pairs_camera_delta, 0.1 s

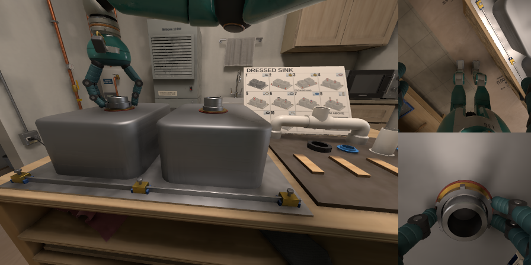R -219 -87 368, -1 94 33, -94 10 -33, 58, tips 0 -39 145, 12 37 147, -12 36 147. L -309 -180 48, 0 94 34, 70 -25 67, 126, tips 0 75 145, 12 -74 147, -12 -74 147. Base. Head -46 20. Camera 196, 0 -94 -34

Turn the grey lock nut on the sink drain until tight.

R: position x=-1 y=+0 z=+1 rotation rx=+0.0 ry=+9.9 rz=+3.6 grip=+4 thumb thumb_x=+0 thumb_y=-3 thumb_z=+0 index index_x=+0 index_y=+3 index_z=+0 middle middle_x=+0 middle_y=+3 middle_z=+0 | L: position x=+0 y=+0 z=+0 | base forward=+0 left=+0 turn_left=+0.0
